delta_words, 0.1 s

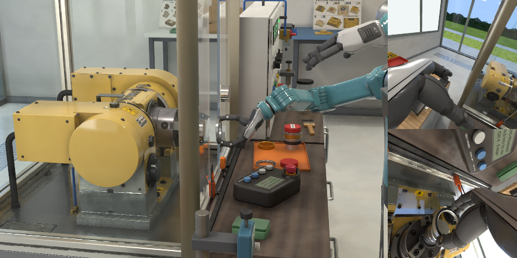R 83 554 1813, -98 4 19, -10 76 -64, 64, tips 16 8 124, 21 86 125, 4 87 125. L 295 231 1292, -40 60 69, 85 -4 53, 96, tips 15 12 123, 21 -106 124, 4 -106 125. Base. Camera 750, 0 29 96, 100 1 0

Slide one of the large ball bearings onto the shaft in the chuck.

R left 22 up 3 near 4 tipaway 1 tipleft 2 close 15t501529496i499480498m500490499 L right 0 B500500500
